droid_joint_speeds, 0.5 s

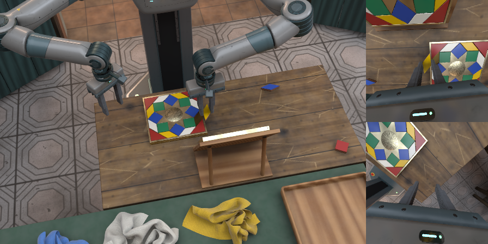R joints 95 56 -97 124 -90 86 -148, 501 -277 121, 1 0 -100, 59 -81 0, 57. L joints 91 24 -101 107 -93 80 -90, 547 57 60, 0 1 -100, 10 -99 -1, 28. Torso joints 670. Base. Camera 1609 -151 1471, -59 7 -81, 18 98 -5

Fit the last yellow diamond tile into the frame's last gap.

[-0.01, 0.09, 0.01, 0.04, -0.02, 0.00, -0.03, 0.56, -0.04, -0.08, 0.00, -0.05, -0.02, -0.02, -0.09, 0.81, 0.000, 0.000, 0.000, 0.000]
